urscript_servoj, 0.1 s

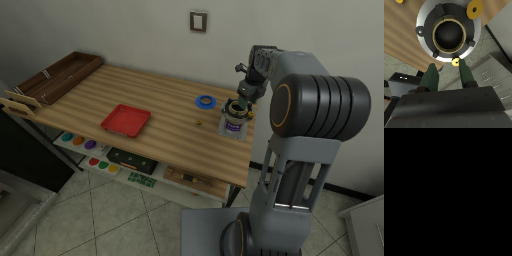R joints 9 20 92 0 67 140, 525 -76 207, 2 -1 -100, 51 -86 2, 44. Torso joints 477. Base. Head -2 50. Camera 17 164 661, 64 -2 -77, -4 -100 0
servoj([0.1615, 0.3447, 1.5991, -0.0027, 1.1728, 2.4493])
rq_move(135)
set_torso([0.477])
set_base([0.000, 0.000, 0.0000])
set_head([-0.0351, 0.8730])

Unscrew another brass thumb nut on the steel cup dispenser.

servoj([0.2154, 0.3465, 1.6426, -0.0090, 1.1284, 2.6598])
set_head([-0.0323, 0.8726])
